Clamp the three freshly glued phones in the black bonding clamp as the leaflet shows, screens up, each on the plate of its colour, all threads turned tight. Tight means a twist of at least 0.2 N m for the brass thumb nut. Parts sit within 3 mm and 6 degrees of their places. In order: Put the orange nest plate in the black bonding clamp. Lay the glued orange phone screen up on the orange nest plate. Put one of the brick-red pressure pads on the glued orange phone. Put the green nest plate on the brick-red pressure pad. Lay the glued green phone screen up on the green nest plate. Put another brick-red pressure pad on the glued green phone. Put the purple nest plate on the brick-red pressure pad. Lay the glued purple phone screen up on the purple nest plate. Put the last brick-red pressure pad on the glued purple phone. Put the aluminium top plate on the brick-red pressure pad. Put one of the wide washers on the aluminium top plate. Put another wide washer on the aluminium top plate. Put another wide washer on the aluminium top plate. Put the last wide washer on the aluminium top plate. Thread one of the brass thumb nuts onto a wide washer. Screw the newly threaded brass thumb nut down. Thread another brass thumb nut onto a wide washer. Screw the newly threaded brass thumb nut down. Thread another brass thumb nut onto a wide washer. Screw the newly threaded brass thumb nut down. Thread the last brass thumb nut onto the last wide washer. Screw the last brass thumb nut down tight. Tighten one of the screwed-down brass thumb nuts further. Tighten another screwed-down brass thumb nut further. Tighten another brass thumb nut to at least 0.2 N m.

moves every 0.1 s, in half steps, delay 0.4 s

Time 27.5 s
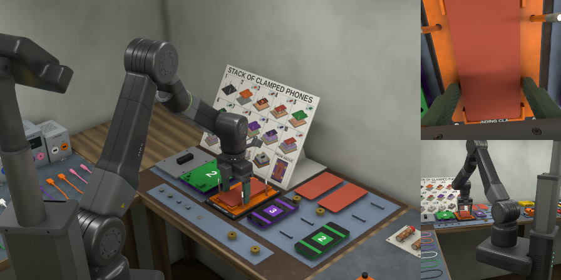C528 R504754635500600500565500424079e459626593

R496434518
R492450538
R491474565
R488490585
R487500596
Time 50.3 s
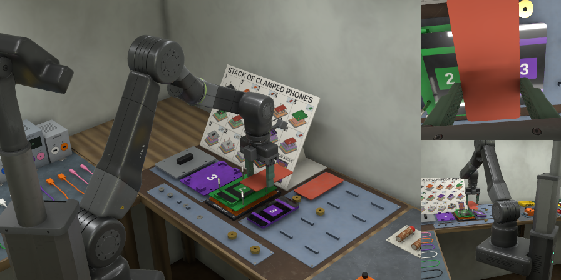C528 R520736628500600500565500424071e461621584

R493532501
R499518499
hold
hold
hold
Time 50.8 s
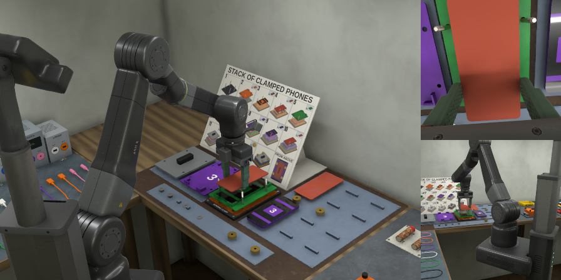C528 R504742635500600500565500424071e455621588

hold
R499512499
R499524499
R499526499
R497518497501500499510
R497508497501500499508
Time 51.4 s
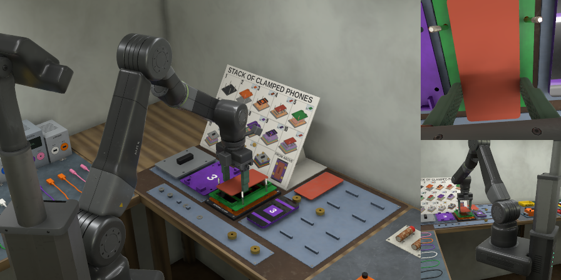C528 R505744635500600500565500424071e456621589

hold
R499500499
hold
hold
hold
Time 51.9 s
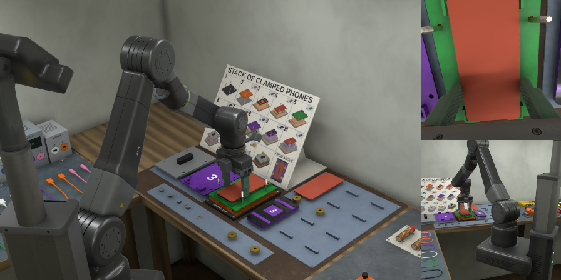C528 R505749635501600501565500424072e457624591

hold
R499482499
R497462500
R497444503
R497440511500500500514
R494452534
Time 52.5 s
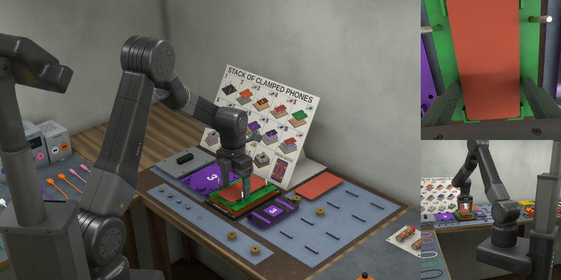C528 R505749635500600500565500424079e457624591

R489472558
R488490579
R487496593
R486498600
R487498599
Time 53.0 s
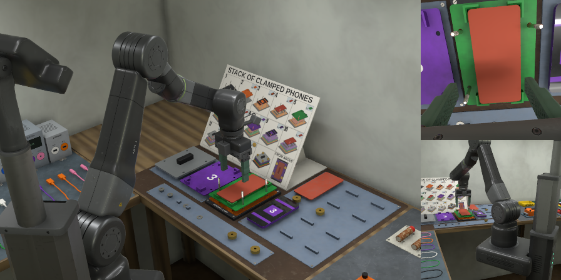C528 R504736642500600500565500424093e453621589

R487500593
R488506585
R491522562
R494536540
R497538517
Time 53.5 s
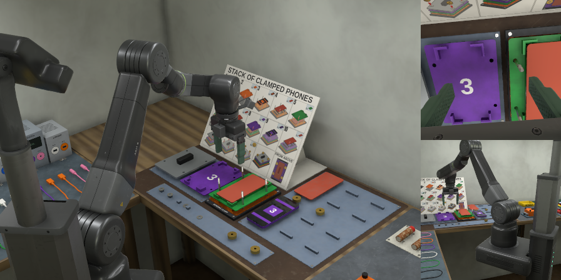C528 R501736668500600500565500424093e452631603

R497530503
R497516497
hold
hold
R499512499
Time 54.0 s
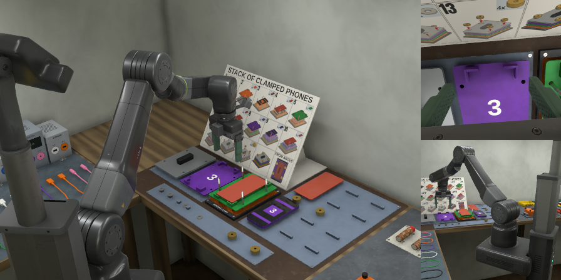C528 R499744678500600500565500424093e453640611

R501526499
R501536499
R499536499
R499530499
R499520499
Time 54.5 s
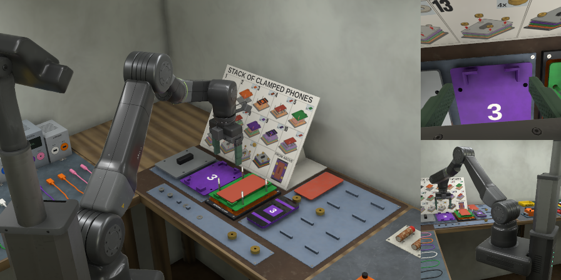C528 R499747678500600500565500424093e454641612

hold
R499502499
R499498499500500500479
hold
hold
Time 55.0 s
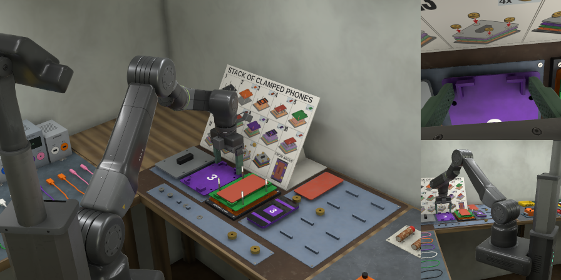C528 R499755678500600500565500424093e455645615

hold
hold
hold
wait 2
R499480499
R499458499
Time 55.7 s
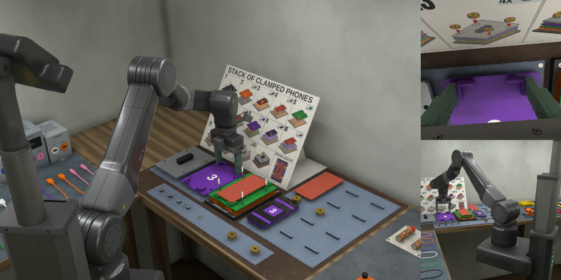C528 R500755678500600500565500424082e455645615

R497432497
R500418494
R510424485
R522444471
R540470450
R556488431
R568496420
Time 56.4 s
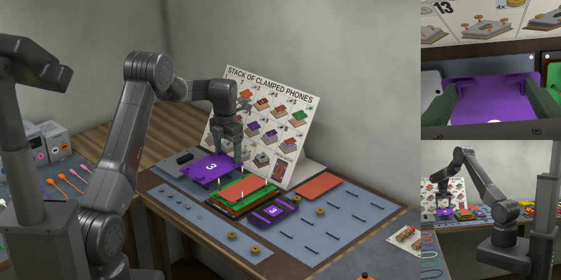C528 R500742678500600501565500424082e453639611

R566498419
R558498427
R547500440
R529508461
R514514480
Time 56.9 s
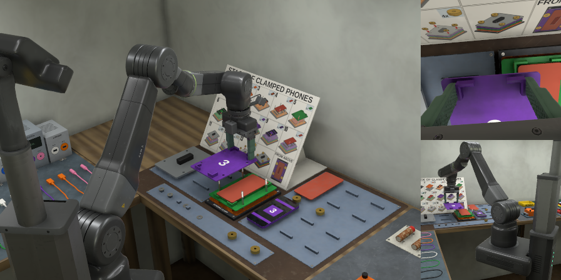C528 R512735664500600501565500424082e458632602

R503512492
hold
hold
R497496500
hold
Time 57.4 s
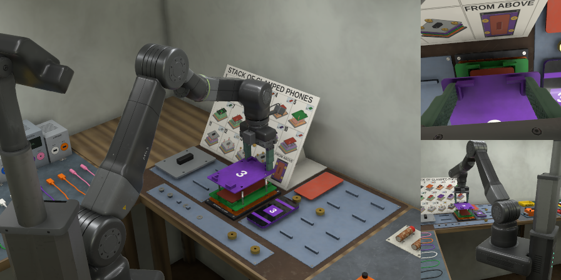C528 R523737651500600500565500424082e465631596

R497502500
R496506499
R496508499
R497508497
R499508499
R499508499
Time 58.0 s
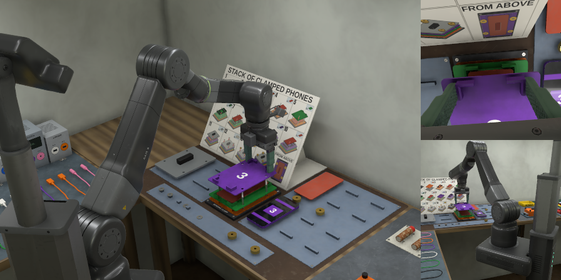C528 R523738651500600500565500424082e465632597

hold
hold
hold
hold
R499514499
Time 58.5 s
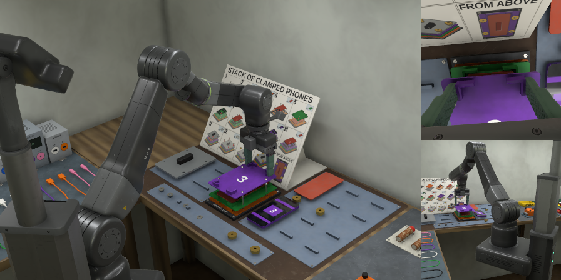C528 R523741651500600500565500424082e465633597

R499530499
R499532499
R497522497500500500510
R497510497500500500509
hold
hold
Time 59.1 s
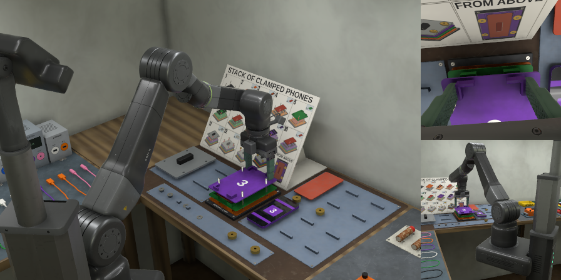C528 R523745651500600500565500424082e466634598

hold
hold
hold
hold
R497482500
R497462497500500500490
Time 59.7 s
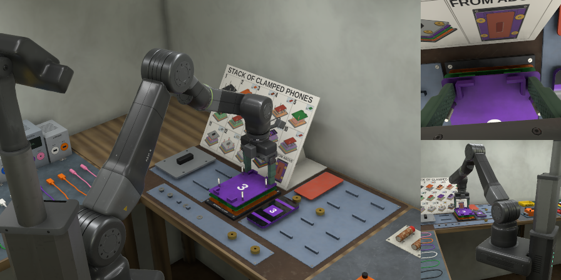C528 R523747651500600500565500424091e467635599

R499446487
R503444475
R509460449
R514482422
R517494405
R518496398
R518500401
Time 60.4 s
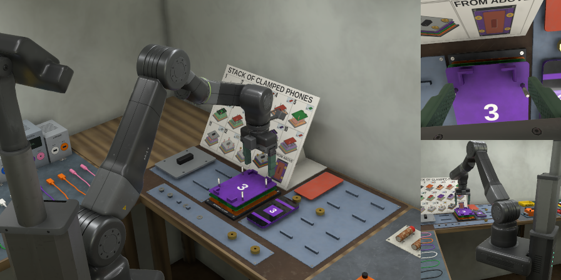C528 R523738648500600500565500424091e465631595

R515506410
R511522436
R506540460
R502542482
R499534493
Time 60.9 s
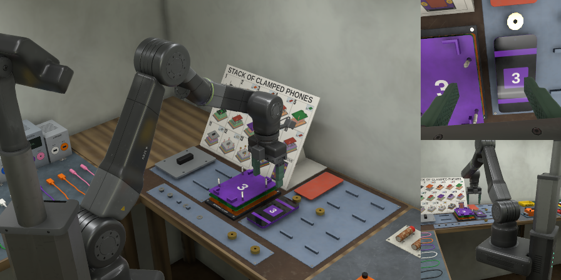C528 R529736622500600501565500424081e467622580

R499516499
hold
hold
R496512499
R497526500
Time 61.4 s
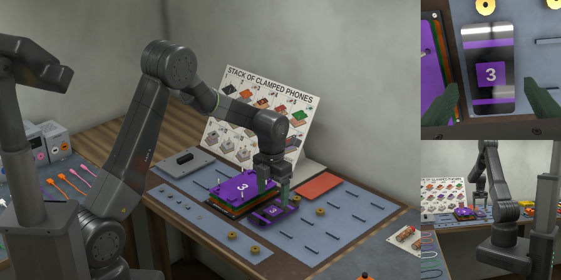C528 R531744615500600500565500424081e470624581

R499536499
R499536499
R497530497
R497520497
R499510499
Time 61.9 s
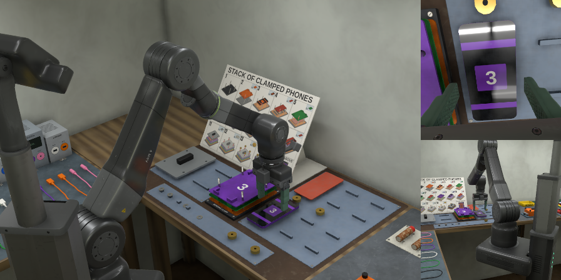C528 R530748615500600500565500424081e472626582

hold
hold
R497498497500500500480
hold
hold
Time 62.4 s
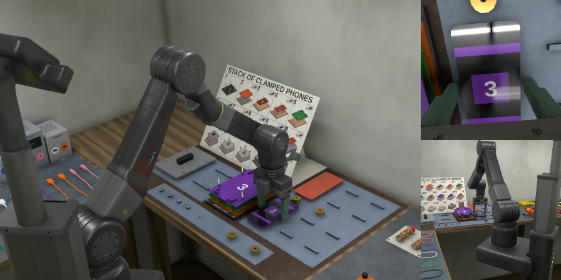C528 R531755615500600500565500424081e475629585

hold
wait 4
R497478500
R497456500
R499432499
R497420500
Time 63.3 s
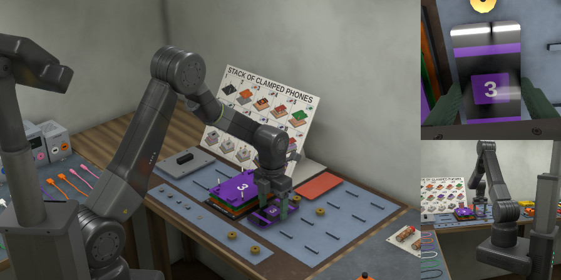C528 R530755615500600500565500424071e475629585

R487424513
R474442528
R456468549
R441488566
R433498574
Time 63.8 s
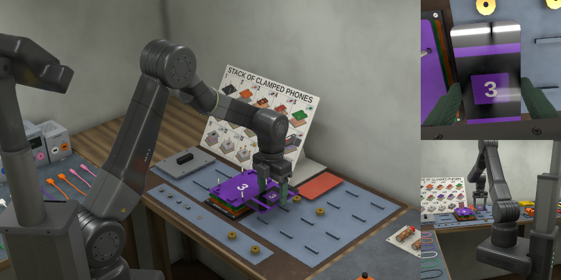C528 R530741615500600500565500424071e470623580

R434500573
R444508560
R460518545
R478526524
R491526506
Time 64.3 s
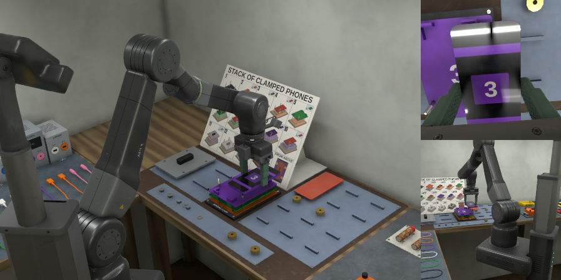C528 R517736631500600500565500424071e460621584

R497516497
hold
hold
hold
R499512499
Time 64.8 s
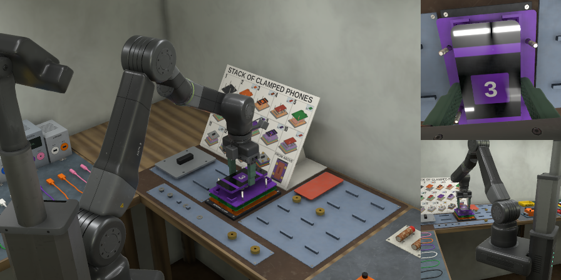C528 R510742639500600500565500424071e458623590

R499524499
R499526499
R499520499501500499510
R499510499501500499509
hold
hold
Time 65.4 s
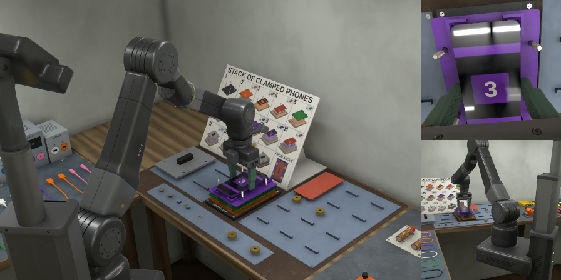C528 R510746639500600500565500424071e459626592

hold
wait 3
R496480499
R499462499
R507446499
R518444496
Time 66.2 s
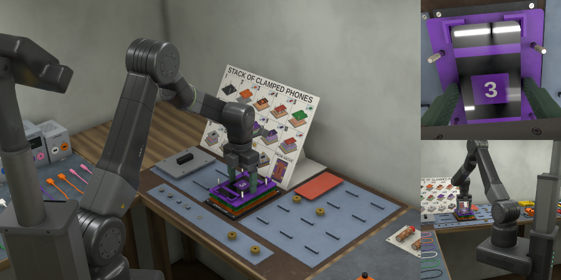C528 R510748639500600500565500424080e460626593

R544460494
R569480491
R589494491
R598496491
R601498489
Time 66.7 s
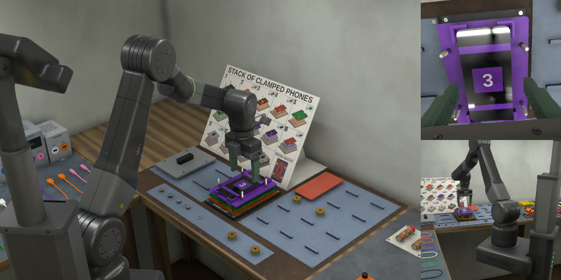C528 R513737639500600501565500424080e458623589

R601498489
R596498490
R591500496
R575502508
R558508519
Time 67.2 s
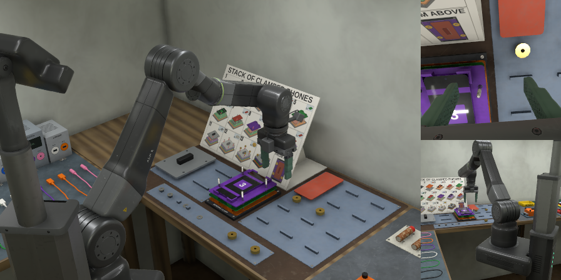C528 R538736637500600500565500424080e471630590

R537524517
R518542510
R504542504
R499532499
R497514497
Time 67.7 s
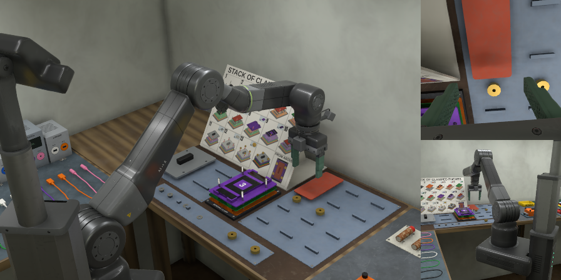C528 R559737639500600500565500424080e484643593

hold
R497498500
hold
R500498500
R506500506
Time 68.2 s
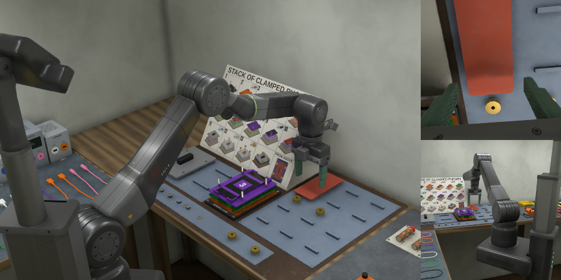C528 R560746640500600500565500424080e488649595

R514504511
R511514511
R507524507
R501532501
R499532499
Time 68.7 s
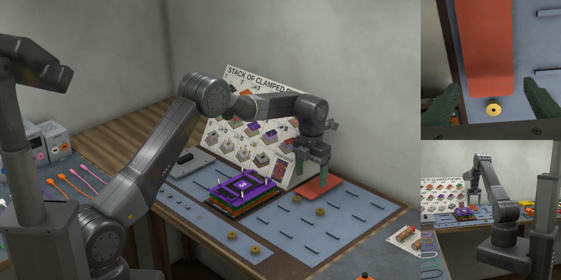C528 R562746641500600500565500424080e489652597

R497528497
R499520499
R499510499
hold
hold
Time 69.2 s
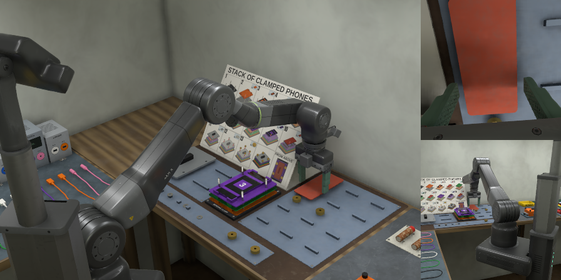C528 R563754642500600500565500424080e491657598

R499496499500500500481
hold
hold
hold
hold
hold
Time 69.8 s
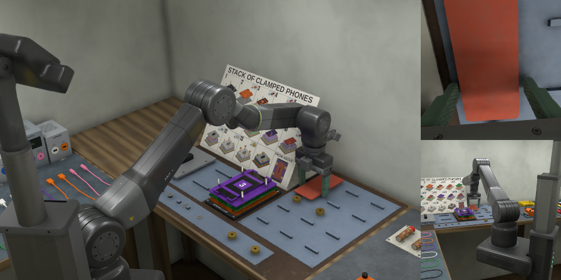C528 R563756642500600500565500424080e491658599

R497482500
R497462500
R499436499
R496422496
R490426487
R482440476
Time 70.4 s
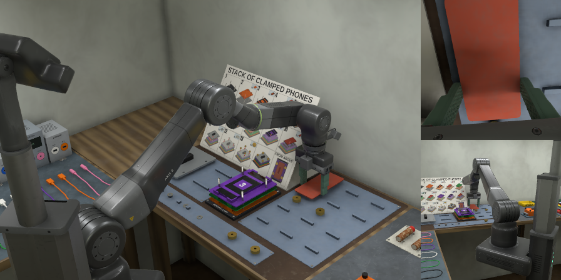C528 R563752643500600500565500424071e491656598

R468462453
R456482434
R446494422
R437498419
R425498428
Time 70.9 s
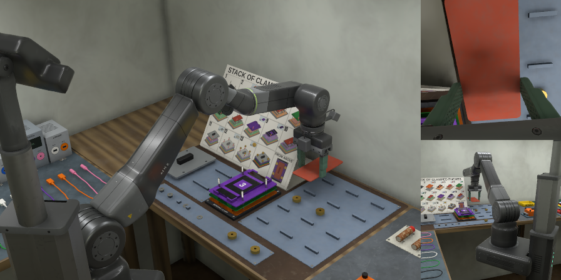C528 R560736637500600500565500424071e485644592

R413496448
R404496482
R401498510
R403500533
R407498545
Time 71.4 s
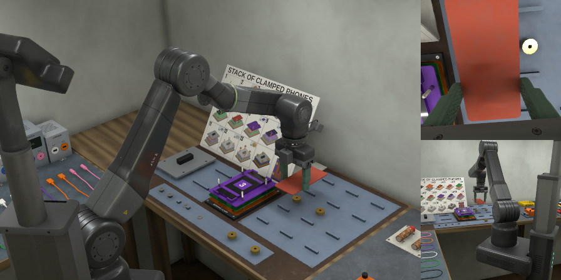C528 R542736619500600501565500424071e474626581

R412498553
R416498551
R429502541
R444506532
R467516518
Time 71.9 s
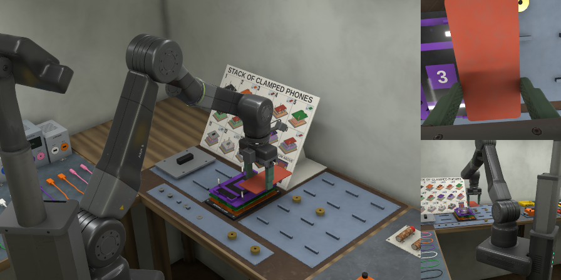C528 R519736626500600500565500424071e462620582

R484522507
R496514501
R499504499500500500500
hold
hold
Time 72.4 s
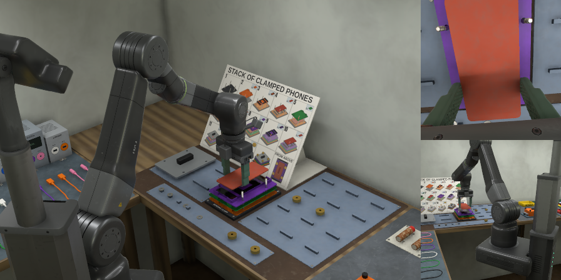C528 R505739635500600500565500424071e454620587

R497512497500502500500
R497524497500504500500
R499526499
R499518499500502500510
R497508497500500500508
hold
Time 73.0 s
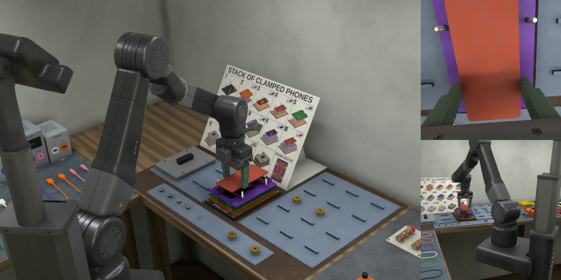C528 R505741635500600500565500424071e455620587

hold
hold
R499500499
hold
hold
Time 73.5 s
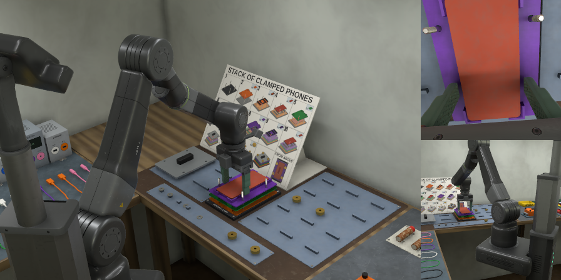C528 R505746635500600500564500423081e456622590

hold
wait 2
R499482499
R496464501501500499460
R489452508501500499460
R480452522500500500460
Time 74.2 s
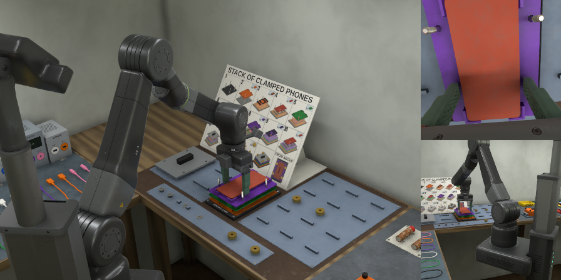C528 R505746635500600500564500423079e456622590

R466468542
R451486562500500500460
R442496573500500500474
R438498577
R437498578500498500500
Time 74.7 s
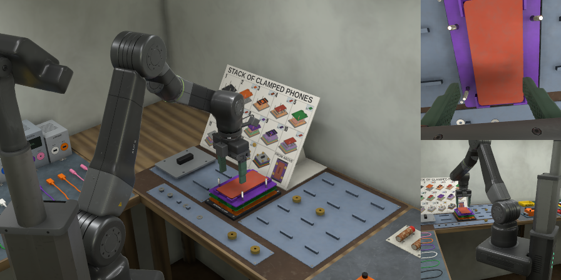C528 R501736640500600500564500423056e451619587

R437498578
R437498578
R437498578
R437500578
R437500578
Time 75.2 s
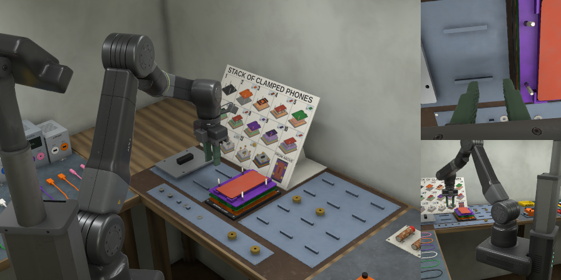C528 R485736661500600499565499424030e444623597

R440500576
R444502571
R457514556501498501500
R470528538
R484534518
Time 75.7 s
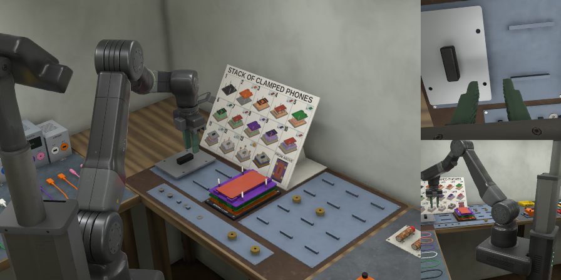C528 R469736680500600499565499424030e437629606

R494528506
R499514499
R500504497
hold
hold
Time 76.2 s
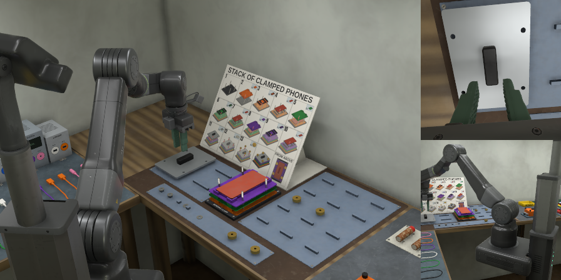C528 R461742692500600500565500424030e433638616

hold
hold
R501498496
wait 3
R504512501
R508526506
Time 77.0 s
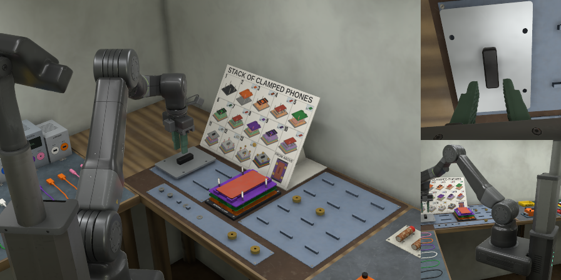C528 R461743691500600500565500424030e433638616

R508534506
R503534503
R501532499
R500526497
R500512497
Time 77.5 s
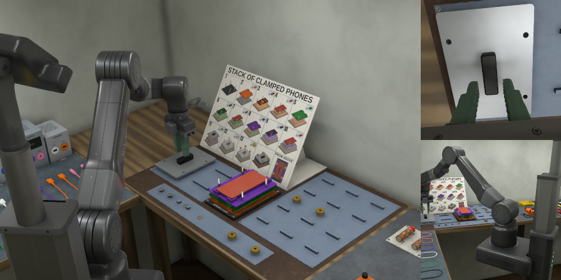C528 R462747692500600500565500424030e434640617

hold
R499498499
R499498499500500500470
hold
hold
